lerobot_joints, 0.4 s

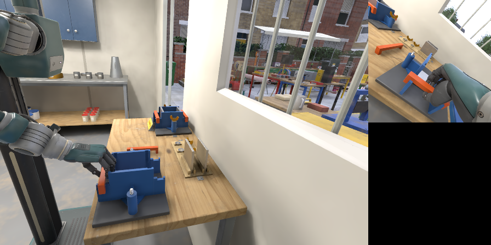R joints 64 100 -128 123 -65 -30 137, 320 -347 85, 31 7 -95, 94 12 31, 17, tips 15 27 125, 21 60 125, 5 58 125, -12 58 121, -28 57 109. Torso joints 830. Base. Camera 436 -885 478, 24 89 -38, 97 -24 6
{"j1.pos": 64.3, "j2.pos": 99.9, "j3.pos": -127.6, "j4.pos": 123.2, "j5.pos": -64.7, "j6.pos": -29.7, "j7.pos": 137.4, "grip.pos": 18, "thumb_x.pos": 15.2, "thumb_y.pos": 26.7, "thumb_z.pos": 124.6, "index_x.pos": 21.2, "index_y.pos": 60.0, "index_z.pos": 125.0, "middle_x.pos": 4.7, "middle_y.pos": 58.4, "middle_z.pos": 124.9, "ring_x.pos": -12.4, "ring_y.pos": 58.4, "ring_z.pos": 121.3, "little_x.pos": -27.6, "little_y.pos": 57.3, "little_z.pos": 108.8, "t1.pos": 830.0, "forward.pos": 0.0, "left.pos": 0.0, "turn_left.pos": 0.0}

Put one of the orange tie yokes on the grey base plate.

{"j1.pos": 59.0, "j2.pos": 109.5, "j3.pos": -114.3, "j4.pos": 131.1, "j5.pos": -55.5, "j6.pos": -21.6, "j7.pos": 129.3, "grip.pos": 38, "thumb_x.pos": 15.2, "thumb_y.pos": 19.5, "thumb_z.pos": 123.9, "index_x.pos": 21.2, "index_y.pos": 71.5, "index_z.pos": 124.9, "middle_x.pos": 4.7, "middle_y.pos": 71.6, "middle_z.pos": 124.8, "ring_x.pos": -12.4, "ring_y.pos": 72.0, "ring_z.pos": 121.4, "little_x.pos": -27.6, "little_y.pos": 71.6, "little_z.pos": 109.8, "t1.pos": 828.3, "forward.pos": 0.0, "left.pos": 0.0, "turn_left.pos": 0.0}
